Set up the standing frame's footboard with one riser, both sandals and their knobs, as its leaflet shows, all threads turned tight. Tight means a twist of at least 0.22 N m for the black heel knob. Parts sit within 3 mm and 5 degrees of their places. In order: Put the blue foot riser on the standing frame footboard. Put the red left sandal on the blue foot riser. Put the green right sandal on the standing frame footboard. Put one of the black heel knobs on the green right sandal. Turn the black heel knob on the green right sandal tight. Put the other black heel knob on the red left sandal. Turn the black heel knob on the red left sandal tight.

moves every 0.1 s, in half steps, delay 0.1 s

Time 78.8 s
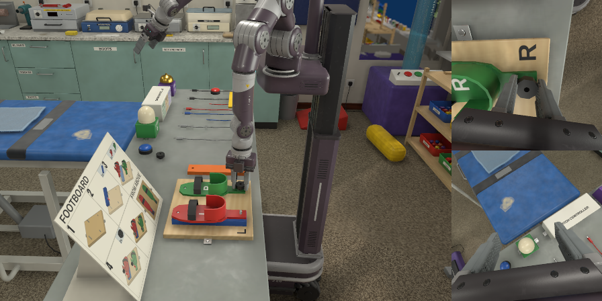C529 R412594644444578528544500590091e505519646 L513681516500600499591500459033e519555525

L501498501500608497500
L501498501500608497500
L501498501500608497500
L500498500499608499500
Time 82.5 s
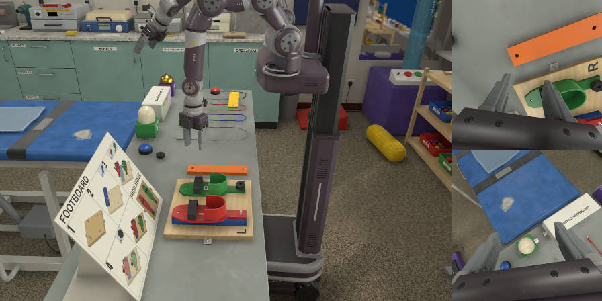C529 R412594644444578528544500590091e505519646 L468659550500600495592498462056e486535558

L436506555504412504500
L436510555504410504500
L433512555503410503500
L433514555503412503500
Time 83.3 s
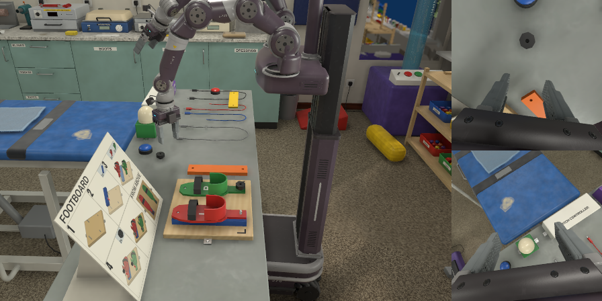C529 R412594644444578527544500590091e505519646 L441664572502600499565500576057e476549572

L450534544502454504500
L469536526502476504500
L489532512
L501520501
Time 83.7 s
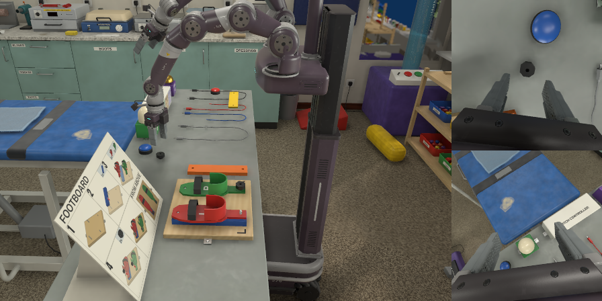C529 R412594644444578527544500590091e505519646 L432671579500600500541500591057e474559576

L503508500
hold
hold
hold
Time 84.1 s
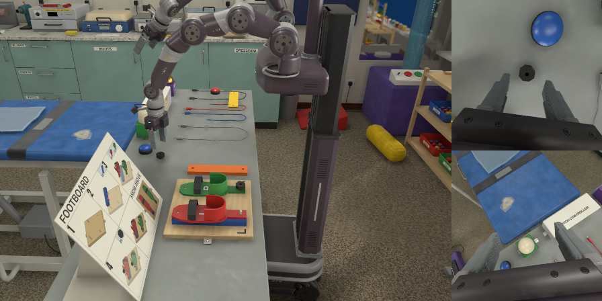C529 R412594644444578527544500590091e505519646 L432673579500600500541500591057e474560576

hold
hold
L501496499
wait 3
L504516501
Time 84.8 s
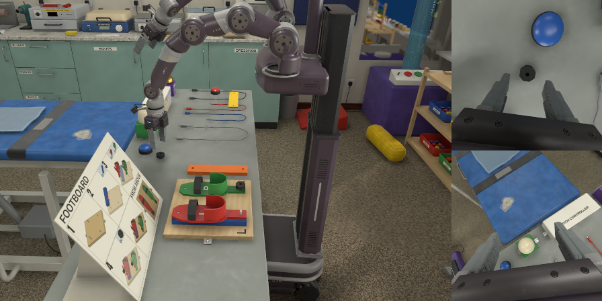C529 R412594644444578527544500590091e505519646 L432673578500600500541500591057e474560575

L506536503499498499500
L506552503
L504556501
L504550498
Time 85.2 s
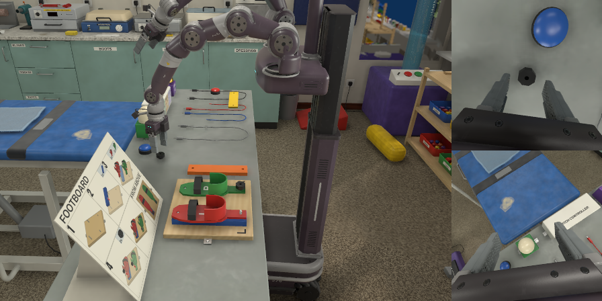C529 R412594644444578527544500590091e505519646 L432681579501600499540500592057e473569576

L503536500
L503518500501500501500
L501504501501500501460
L503498500500500500460
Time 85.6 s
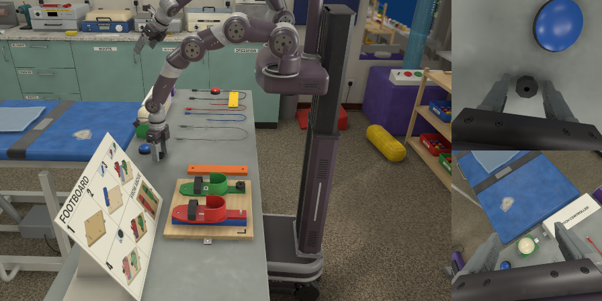C529 R412594644444578527544500590091e505519646 L432688579501600500540500592057e473574576

L501498501500500500460
L501498501500500500490
L501498501500500500490
L503498500500500500490
L503498500
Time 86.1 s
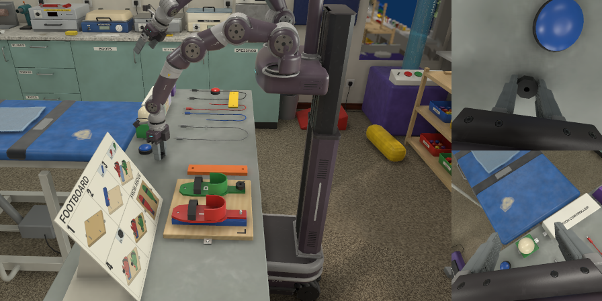C529 R412594644444578527544500590091e505519646 L432688579501600500540500592032e473574576

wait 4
L501480501
L504460498
L511442488500496500500
L522434471500492500500
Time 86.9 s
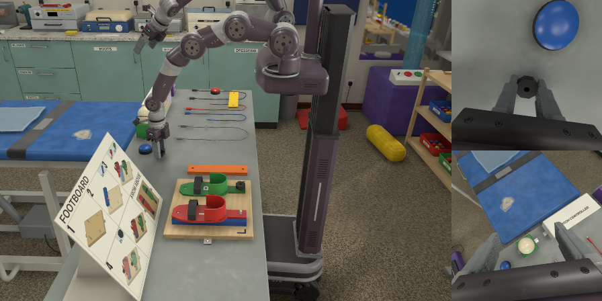C529 R412594644444578527544500590091e505519646 L433683578500600500540500592032e473567575

L545442444500484497500
L570456418500478497500
L584464403500472497500
L587462398499468499500
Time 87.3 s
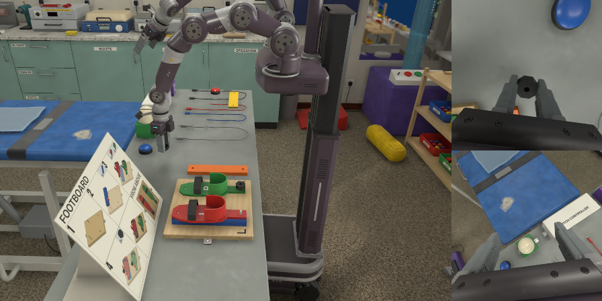C529 R412594644444578527544500590091e505519646 L443672565501600501528499596032e477552565

L587462398499466499500
L587462398499466499500
L587464398499466499500
L588468396499466499500
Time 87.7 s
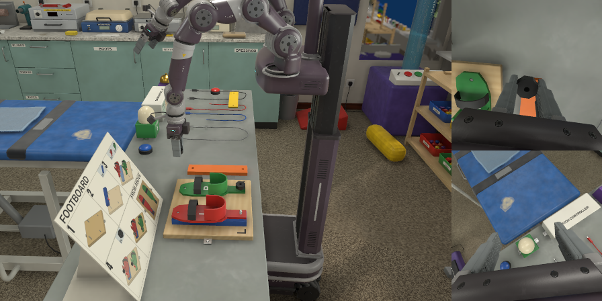C529 R412594644444578527544500590091e505519646 L460665544500600501505499600032e485541548

L590474395499464499500
L590478395499464499500
L590482395499464499500
L590486395499464499500
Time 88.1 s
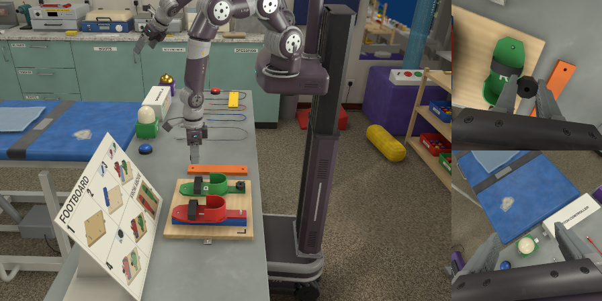C529 R412594644444578527544500590091e505519646 L478660522500600501479499598032e497535531

L590490395499462499500
L590492395499462499500
L591494393500464497500
L590496395500466497500
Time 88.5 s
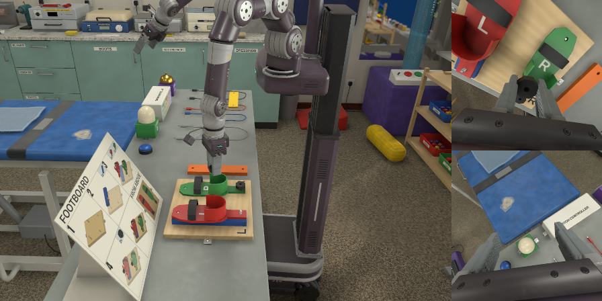C529 R412594644444578527544500590091e505519646 L495658500499600502454498589032e512535516

L583500405499470499500
L573506418497474500500
L555520437496482499500
L539534457497490497500
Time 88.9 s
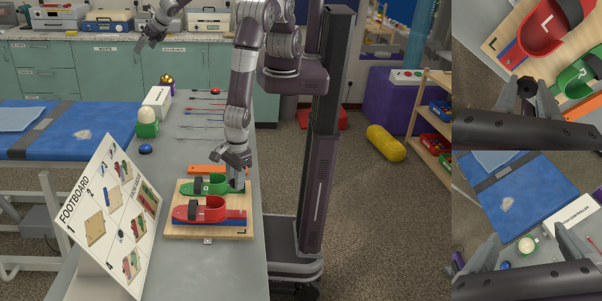C529 R412594644444578527544500590091e505519646 L511659481499600502437498578032e523539506

L519538477499494499500
L508534491
L503520500
hold
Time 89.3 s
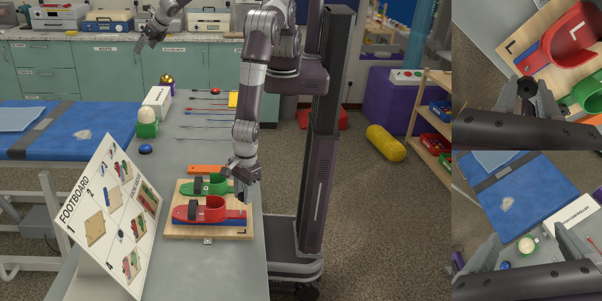C529 R412594644444578527544500590091e505519646 L514667477500600501434499576032e524546503

hold
hold
L501500501
L499502499
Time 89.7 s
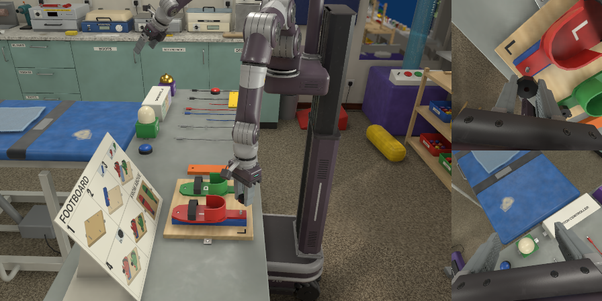C529 R412594644444578527544500590091e505519646 L515667477500600501434499576032e524546503

L497506497497500500500
L497508497
L497508500
L497508497
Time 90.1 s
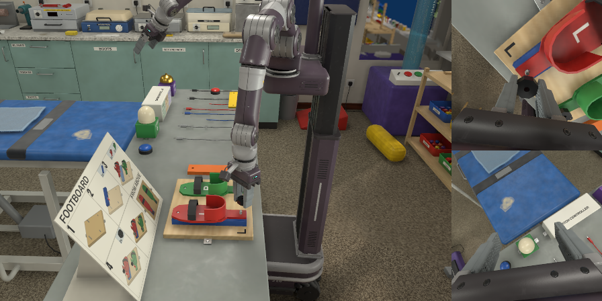C529 R412594644444578528544500590091e505519646 L514669476500600500434500576032e523548503

L497508497
L497508497497500500500
L499508499
L500508500
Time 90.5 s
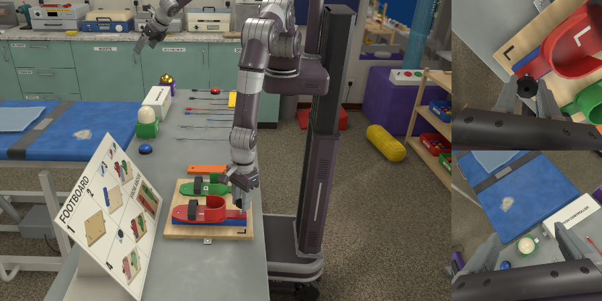C529 R412594644444578528544500590091e505519646 L513671476500600499435501576032e522550503

L501508501
L501508501
L501510501
L501510501
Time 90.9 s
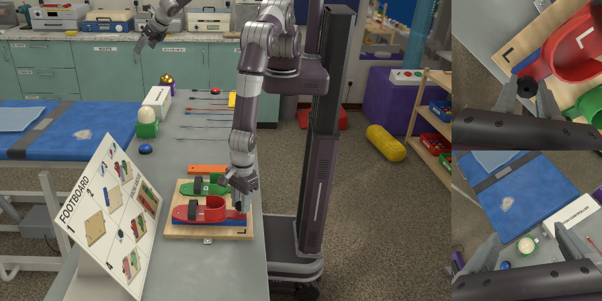C529 R412594644444578528544500590091e505519646 L512673475500600499435501576032e522552502

L501510501
L501508501
hold
hold
